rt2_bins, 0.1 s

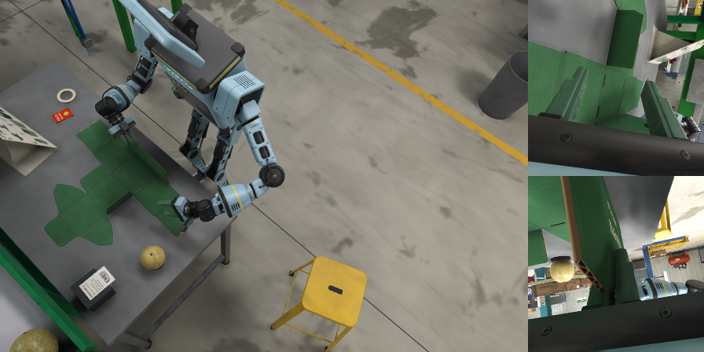R 380 -65 121, 1 80 -60, -100 1 0, 3. L 502 269 120, 45 -78 -42, -1 -48 88, 57. Base. Camera 772 908 1647, -40 -25 -88, -67 74 9

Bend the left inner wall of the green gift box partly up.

0 128 128 128 128 128 128 255 119 144 128 121 127 127 122 128 128 128
